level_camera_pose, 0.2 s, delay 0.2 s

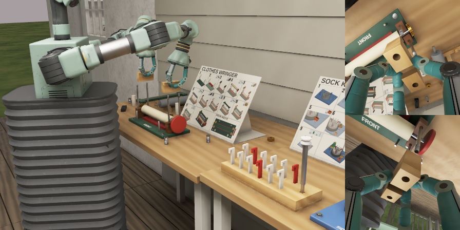R -14 333 1601, -32 94 -13, 50 5 -87, 22, tips 0 -26 147, 11 12 144, -10 12 143. L -142 328 1850, -3 100 4, -49 -5 87, 17, tips 0 24 146, 6 -11 141, -5 -11 141. Base. Camera 566, -1 28 96, 100 3 0
R496583650468594487550505413022t500500500i500500500m500500500 L464582712497600504451495587017t500500500i500500500m500500500 B500500500

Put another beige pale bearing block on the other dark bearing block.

R497584651468594488551506414022t500505499i504499501m495498502 L462582717496600504447494585002t500470484i482519483m518519483
